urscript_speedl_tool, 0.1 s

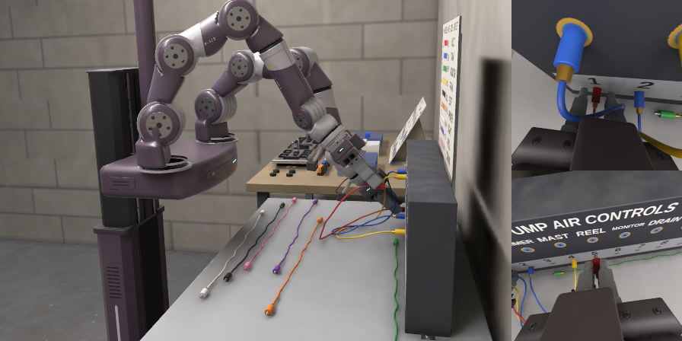R 271 306 1242, 66 71 -25, -27 -9 -96, 12. L 383 438 1481, 73 68 0, -25 26 -93, 29. Base. Camera 510, -1 21 98, 100 3 0

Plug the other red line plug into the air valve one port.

speedl(in_tool([-0.043, -0.077, -0.036, 0.00, 0.00, 0.00]), a=5) # right
rq_move(255) # right
speedl(in_tool([-0.036, -0.048, -0.162, 0.00, 0.00, 0.00]), a=5) # left
rq_move(175) # left
set_base([0.000, 0.000, 0.00])
